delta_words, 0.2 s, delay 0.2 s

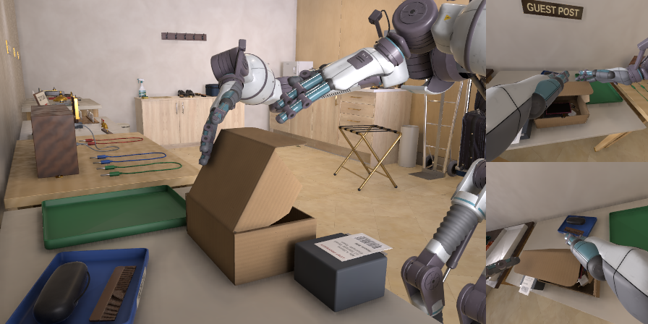R 21 154 930, 64 57 -51, -76 39 -52, 34, tips 72 128 92, 37 177 120, 6 187 130. L 172 99 889, -27 82 51, 83 -7 55, 35, tips 72 -128 92, 38 -177 119, 6 -190 126. Base. Camera 387, 0 23 97, 100 0 0

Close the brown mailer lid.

R left 1 down 1 tipaway 0 close 1t500500500i500500500m500504495 L left 43 away 46 tipnear 9 cw 5 tipright 5 close 1t500500500i500501501m500500500 B500500500
